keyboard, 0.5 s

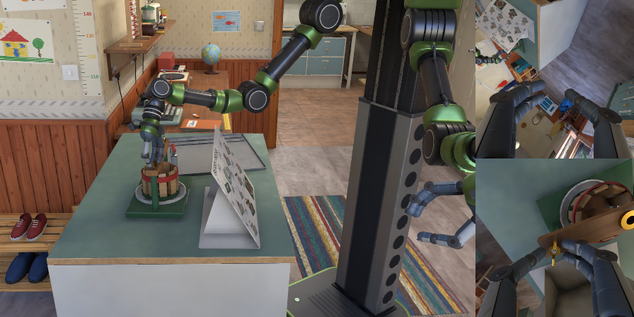R -275 584 1326, 0 100 0, 27 0 96, 24, tips 0 -22 145, 12 19 146, -12 19 146. L 330 397 654, -67 64 37, 13 59 -80, 30, tips 0 24 145, 12 -23 147, -12 -23 147. Base. Camera 790, 1 39 92, 100 -2 0

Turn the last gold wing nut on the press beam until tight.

R> a2 r4 w6 z10 thumb 0 -7 0 index 0 8 0 middle 0 8 0
